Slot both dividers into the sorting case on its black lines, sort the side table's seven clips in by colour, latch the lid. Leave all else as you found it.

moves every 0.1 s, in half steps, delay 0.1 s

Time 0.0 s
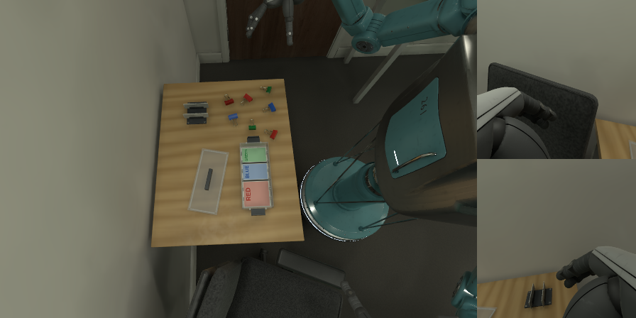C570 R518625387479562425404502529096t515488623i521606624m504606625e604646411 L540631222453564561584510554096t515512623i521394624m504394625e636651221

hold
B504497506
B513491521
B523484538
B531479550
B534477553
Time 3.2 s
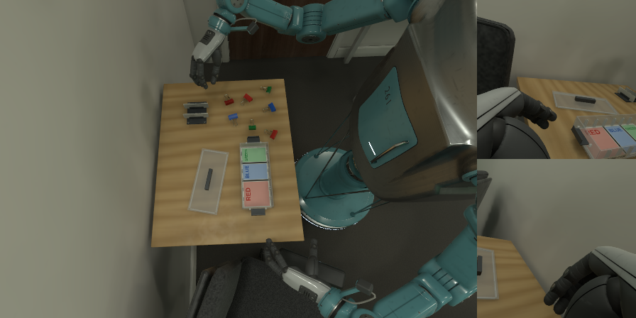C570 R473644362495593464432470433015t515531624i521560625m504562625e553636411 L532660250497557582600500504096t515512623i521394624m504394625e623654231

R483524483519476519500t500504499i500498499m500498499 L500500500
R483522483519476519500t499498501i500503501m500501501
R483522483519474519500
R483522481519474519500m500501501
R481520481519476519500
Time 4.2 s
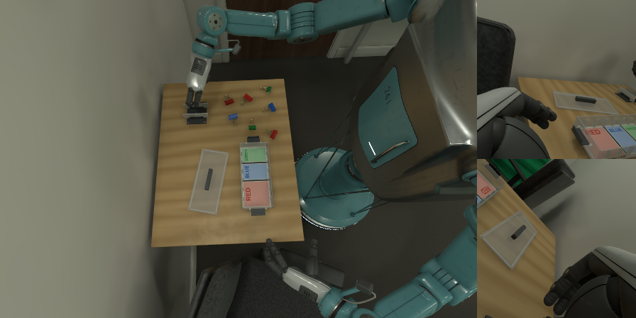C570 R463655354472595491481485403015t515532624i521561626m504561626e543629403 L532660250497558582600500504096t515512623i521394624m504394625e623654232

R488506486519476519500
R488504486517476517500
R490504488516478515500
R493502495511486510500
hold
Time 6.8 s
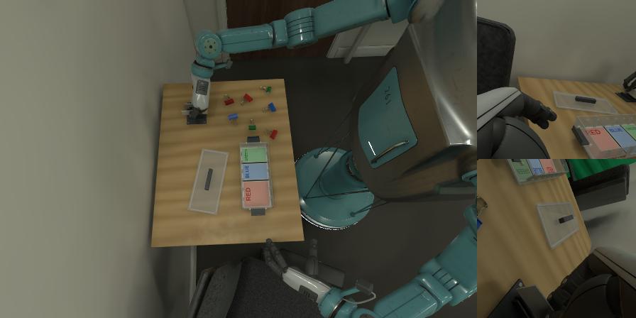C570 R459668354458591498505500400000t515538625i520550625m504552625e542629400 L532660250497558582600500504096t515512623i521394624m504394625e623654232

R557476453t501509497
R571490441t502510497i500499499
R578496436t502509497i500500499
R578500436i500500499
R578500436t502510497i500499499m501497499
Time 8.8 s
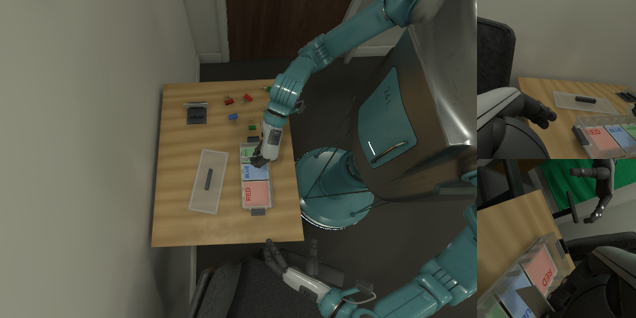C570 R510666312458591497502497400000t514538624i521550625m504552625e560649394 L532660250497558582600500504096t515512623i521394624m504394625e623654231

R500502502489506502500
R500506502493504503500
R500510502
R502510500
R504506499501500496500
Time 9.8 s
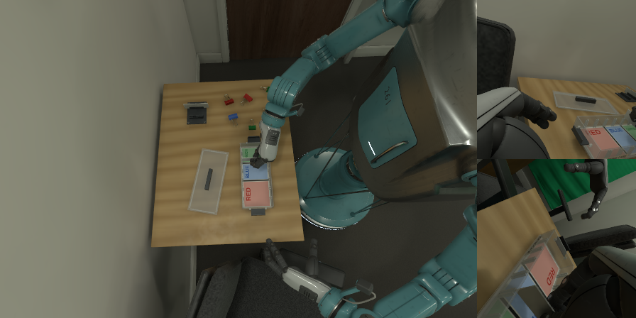C570 R510670312463593494498493400000t514538624i521550625m504552625e562650395 L532660250497558582600500504096t515512623i521394624m504394625e623654231

R498512500
hold
R500504500
hold
hold
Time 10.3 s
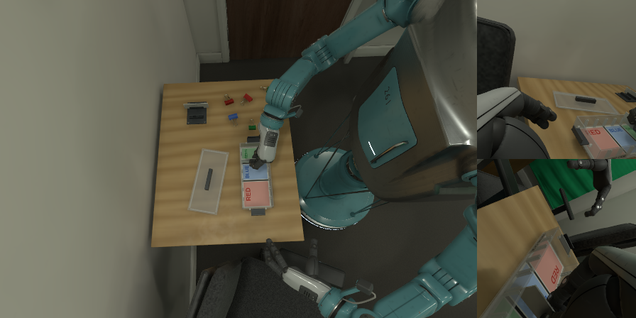C570 R510672312463593494498493400000t514538624i521550625m504552625e563651395 L532660250497558582600500504096t515512623i521394624m504394625e623654231

R500508500
R500518500t501507498m500499500
R500522500t500502499
R500520500t500499500i500501500m500501500
Rt500499500i500502501
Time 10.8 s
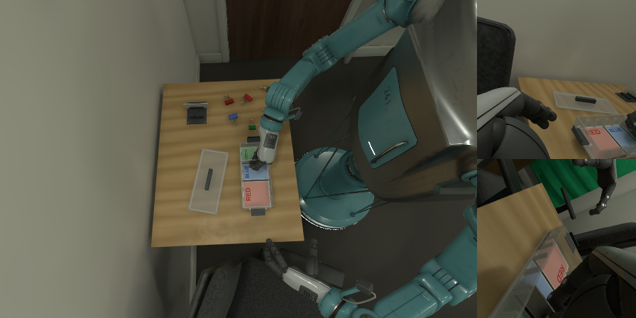C570 R510676312463593494498493400000t514536625i520550625m504553626e564651395 L532660250497558582600500504096t515512623i521394624m504394625e623654231

R500504502t500499500i500503501m500503500
Rt500498500i500504501m500503500
Rt501495500i500509500m500506500
Rt501494500m500507500
Rt501497500i500510500
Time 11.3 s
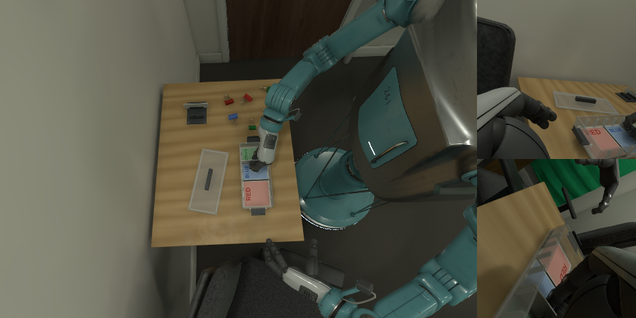C570 R510677312463593494498493400011t515532625i520556626m504559625e564652395 L532660250497558582600500504096t515512623i521394624m504394625e623654231

Rt500501500i501505500
R500496500t500502500
R500474500
R498450502
R481442517
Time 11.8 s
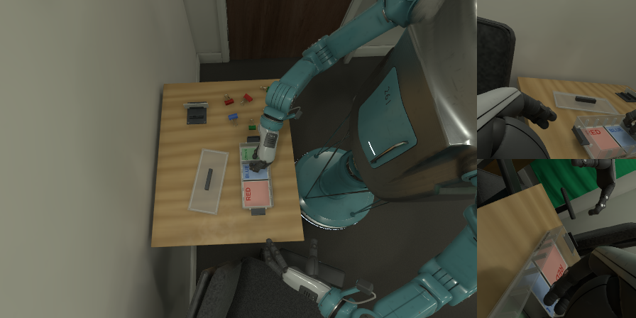C570 R510671312463593494498493400014t515532625i521561626m504562625e562650395 L532660250497558582600500504096t515512623i521394624m504394625e623654231

R464450537502498500500
R444470556504498503500
R434490566504498503500
R429498571502498502500
R429500571502498502500
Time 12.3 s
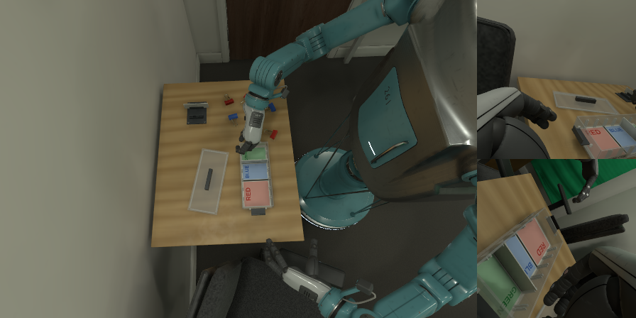C570 R496664327462592496500495400014t515532625i521561626m504562625e556643403 L532660250497558582600500504096t515512623i521394624m504394625e623654231

R429500571502498502500
R430500569502498502500
R430502569504498503500
R431502572504498503500
R431500572502498502500
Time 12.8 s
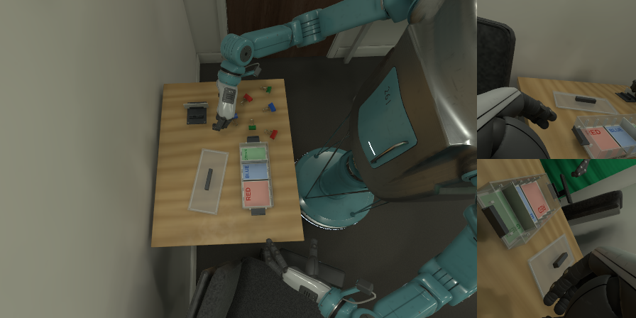C570 R477664346460592497502497400014t515532625i521561626m504562625e550636409 L532660250497558582600500504096t515512623i521394624m504394625e623654231

R432500570502498502500
R435508564504498503500
R442516557504498503500
R454520545
R466520535502500502500
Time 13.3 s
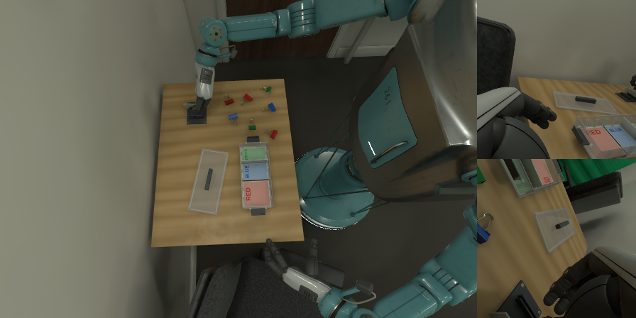C570 R461667362459591497504499400014t515532625i521561626m504562625e544628407 L532660250497558582600500504096t515512623i521394624m504394625e623654231

R483514519
hold
R500502498502500500500
hold
R500504500
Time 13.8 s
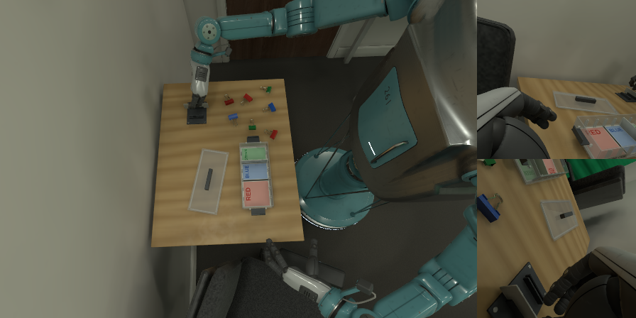C570 R458669364458591498504500400014t515532625i521561626m504562625e543627406 L532660250497558582600500504096t515512623i521394624m504394625e623654231

R498516500
R496530497502500500500t500504500i500495500m500497500
R498538498t500506500i500493500m500495500
R500534500t500506500i500493500m500495500
R500520500t500506500i500493499m500494500
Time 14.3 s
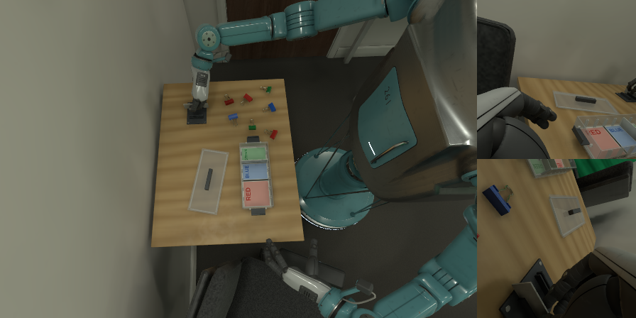C570 R458676364458591499504501400004t515537625i521555626m504558626e543628404 L532660250497558582600500504096t515512623i521394624m504394625e623654231

Rt500505500m500494500
R500504500t500502499i500498499m500494499
Rt501506498i499495498m501500499
R500500500t501510497i499493498m501500499
R500484500t502514496i499491497m501499499
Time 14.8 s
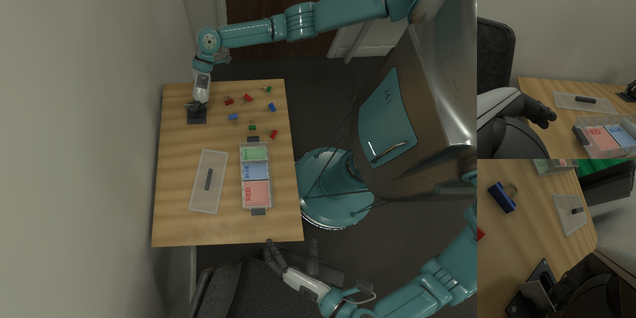C570 R458676364458591499504501400000t514539625i521553626m504554625e543628404 L532660250497558582600500504096t515512623i521394624m504394625e623654231

R500464500t502513496m500498499
R503440494t501510497m500497499
R511434486t501508497i499494498
R531454461
R553478436
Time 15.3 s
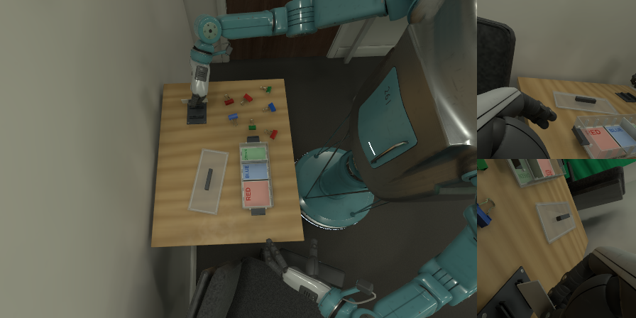C570 R461664360458591499504501400000t515540625i521552626m504554625e543628407 L532660250497558582600500504096t515512623i521394624m504394625e623654231

R566494422t501509497
R566498418
R567502414
R567502414
R569500416498498500500
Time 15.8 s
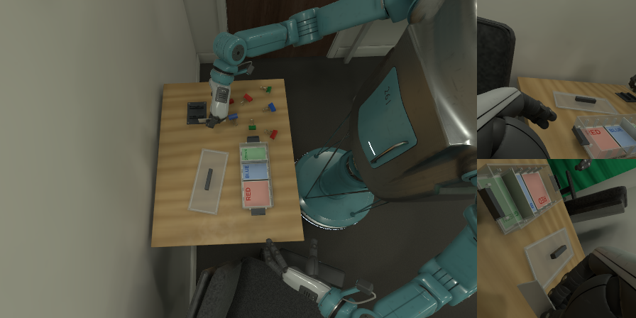C570 R479663338458591499504501400000t515540625i521552626m504554625e549636404 L532660250497558582600500504096t515512623i521394624m504394625e623654231

R568500418
R567500416500498498500
R567500416
R567500416
R566502418
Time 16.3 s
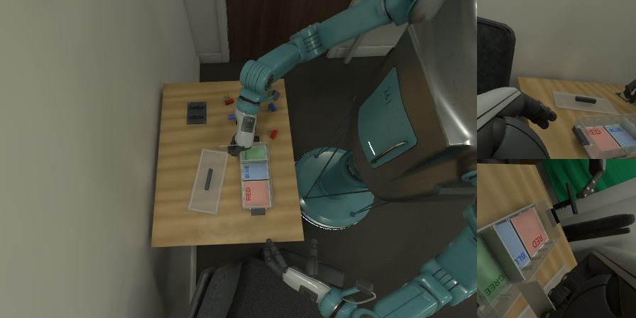C570 R497663315458591499505501400000t515540625i521552626m504554625e551642394 L532660250497558582600500504096t515512623i521394624m504394625e623654231

R564502421498498500500
R559508427e519518446
R546514443
R533518461
R517514481
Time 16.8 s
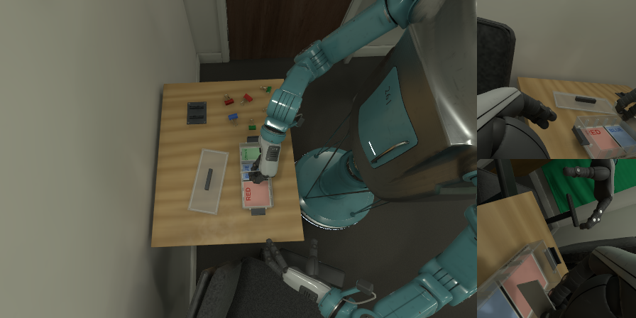C570 R510666298458591498506500400000t515540625i521552626m504554625e555646383 L532660250497558582600500504096t515512623i521394624m504394625e623654232

hold
hold
hold
R498500502496500501500
R498502502491500505500
R498502502489502504500
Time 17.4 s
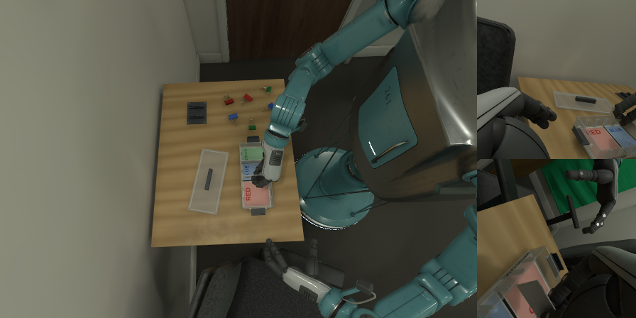C570 R511667297458591496506498400000t515540625i521552626m504554625e557647384 L532660250497558582600500504096t515512623i521394624m504394625e623654232

R498502502489502504500
R500502502489500504500
R500502502489500504500
R500506502493502503500
R500510500
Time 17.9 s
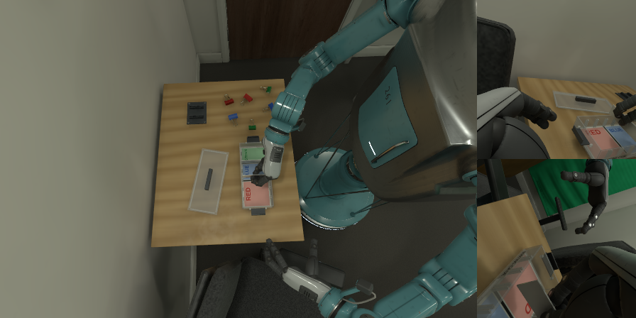C570 R510667298454588488505489401000t515540625i521552626m504554625e561650387 L532660250497558582600500504096t515512623i521394624m504394625e623654232

R502508500
R502506500498500498500
R500506500499500492500
R498508500500500488500
R496510499502500490500
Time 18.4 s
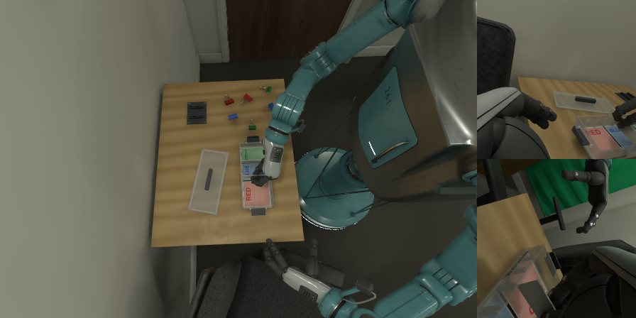C570 R511669298457589488504488401000t514540625i521552626m504554625e561650387 L532660250497558582600500504096t515512623i521394624m504394625e623654232

R496512499501500494500
R498514500
R500514500
hold
hold
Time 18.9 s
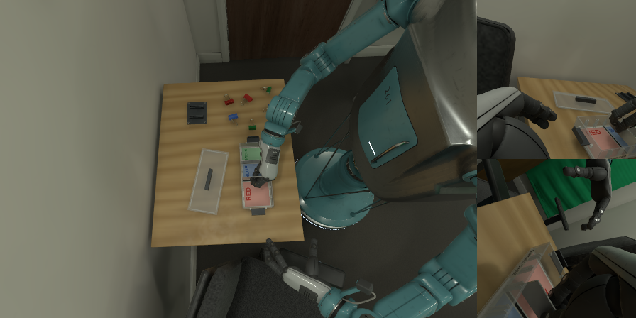C570 R510673298461591488504488401000t514540625i521552626m504554625e561650386 L532660250497558582600500504096t515512623i521394624m504394625e623654232

hold
R500508500
R500516500t502507498i500496499m500499499
R500520500t501502500i500499500m500499500
R500518500t500499500i500501500m500501500
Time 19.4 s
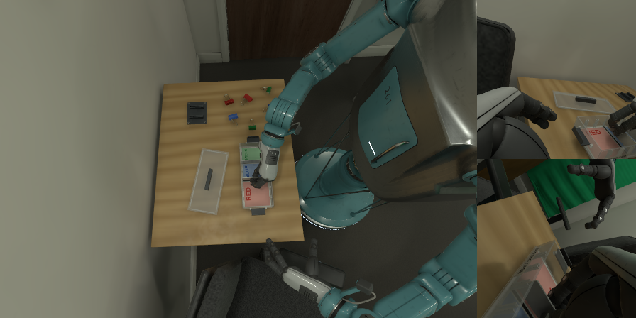C570 R510675297461591488504488401000t515539625i521553626m504554625e561650387 L532660250497558582600500504096t515512623i521394624m504394625e623654232

R500512502t500499500m500501500
Rt500498500i500503500m500502500
Rt500498500m500503500
Rt500495500i500507500m500506500
Rt500495500i500507500
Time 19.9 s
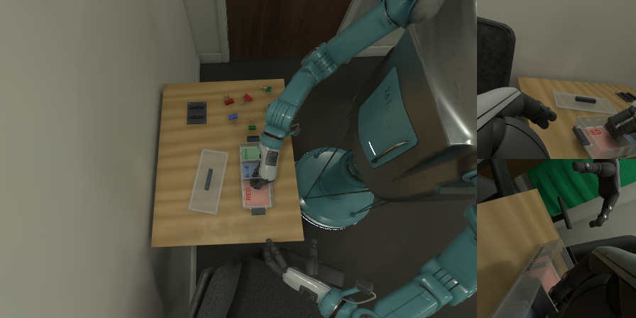C570 R510677298461591488504488401006t515536625i521556626m504558625e562650387 L532660250497558582600500504096t515512623i521394624m504394625e623654232

hold
hold
Ri500501500
R500496498
R500480498
R500464502
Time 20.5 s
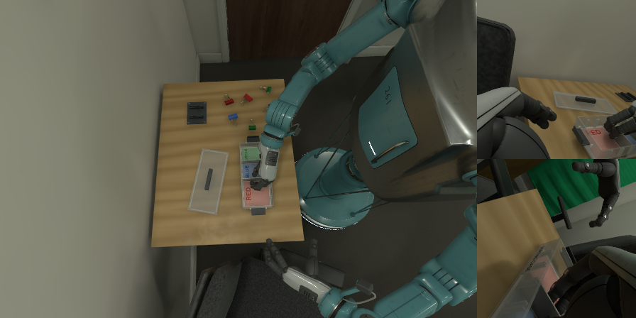C570 R510676298461591488504488401014t515532625i521562626m504561626e561650387 L532660250497558582600500504096t515512623i521394624m504394625e623654232

R502454512
R506454523
R508460528
R506472525e489490527
R504486515
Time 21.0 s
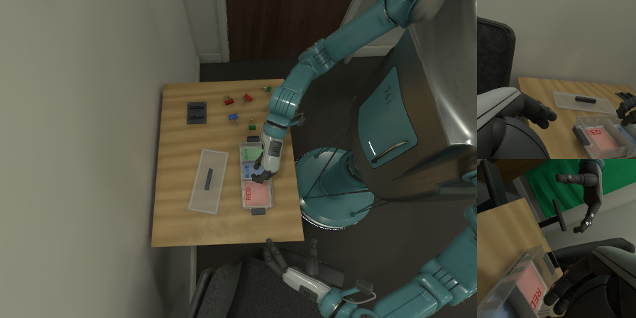C570 R511665302460591488504488401014t515532625i521562626m504561626e559648391 L532660250497558582600500504096t515512623i521394624m504394625e623654232

R501496506
hold
hold
Rt500499500i500502500m500500499
Rt500489502i499513502m500493494
Rt500474502i497528502m501482476
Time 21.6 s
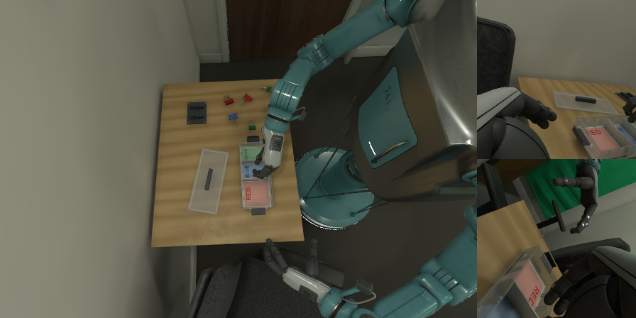C570 R512664304461591488504488401018t514530625i521566627m504559623e558647392 L532660250497558582600500504096t515512623i521394624m504394625e623654232

Rt501464499i496535498m502483461
Rt501467496i495529495m502491462
Rm501500475
Ri498508498m500501488
Rt500496499
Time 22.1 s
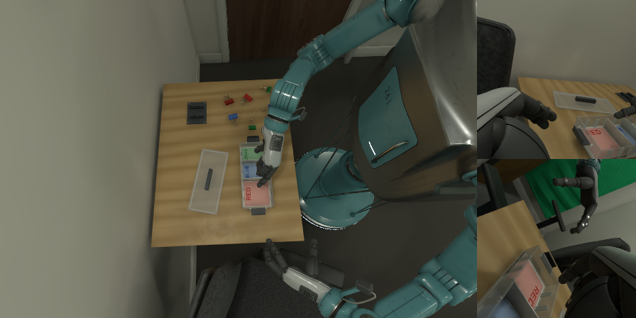C570 R512664304461591488504488401070t515489623i515605624m506544576e558647392 L532660250497558582600500504096t515512623i521394624m504394625e623654232

hold
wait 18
R499500504500498498500t500503501i500496501
R501500529504494488500t500511502i500489502
R503500557508490479500t500516501i500484501
R501498579509486473500i500486500
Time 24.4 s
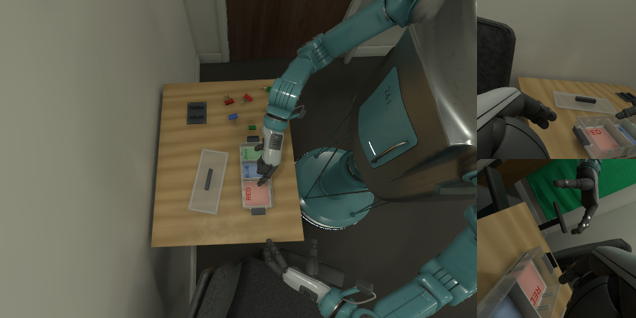C570 R512664308466593489506490401061t515494625i515598625m506543575e557646396 L532660250497557582600500504096t515512623i521394624m504394625e623654232

R501498589511484467500t500510500i500488500
R503500592512484465500t500511500i500488500
R503500592512484465500t500513500i500494500
R503500594514484466500t500504500i500495500
R503500594514484466500t500503500i500497500
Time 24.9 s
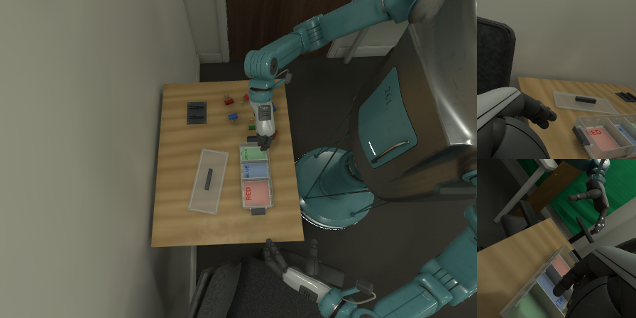C570 R514664332496600495518496402033t515514625i515580625m506543575e553638408 L532660250497557582600500504096t515512623i521394624m504394625e623654232

R503502592512482465500t500502500
R504504588512482465500
R503512580513484468500i500497500
R503524569513484468500t500505499i500493499m500500498
R501530555511486469500t500501500i500499500m500500499e478476496
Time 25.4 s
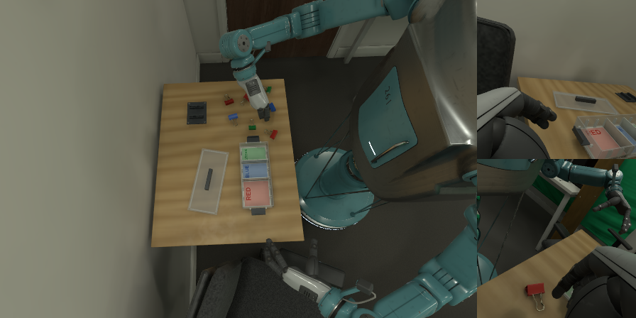C570 R516666355526596507533499405028t515516625i515576625m506543574e549632412 L532660250497558582600500504096t515512623i521394624m504394625e623654232

R499532540510488475500i500502500m500501500e477474494
R498520524507492485500m500500501e485484495
Rm500500501e494496497
hold
hold
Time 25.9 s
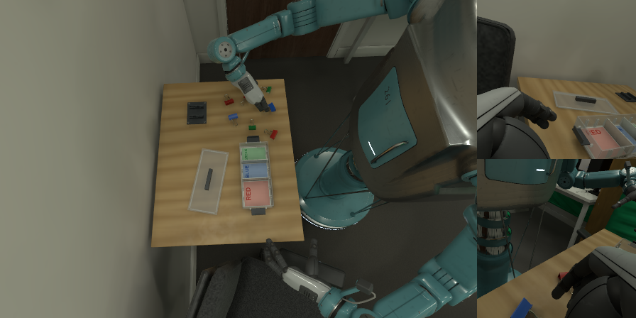C570 R517670363540590515539498408028t515517625i515576625m506543574e546629412 L532660250497558582600500504096t515512623i521394624m504394625e623654231

R518510501e512502516
R536522504e521504532
R542528505502500502500e525508533
R536530504
R524530504
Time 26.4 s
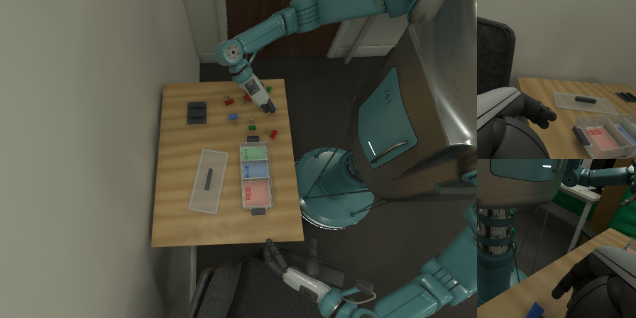C570 R524675364539591516540499408028t515517625i515576625m506543574e551630417 L532660250497558582600500504096t515512623i521394624m504394625e623654231

R513528504
R506518503
hold
Rt500505500i500496500
hold
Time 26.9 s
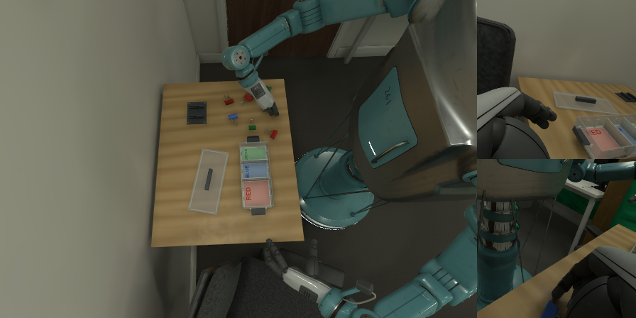C570 R526679364538591516540499408027t516517624i515576625m506543574e552632418 L532660250497558582600500504096t515512623i521394624m504394625e623654232

Ri500496500
Rt500505500i500496500
Rt499505500i500496500
Rt499505500i500496500
Rt499506499i500496500
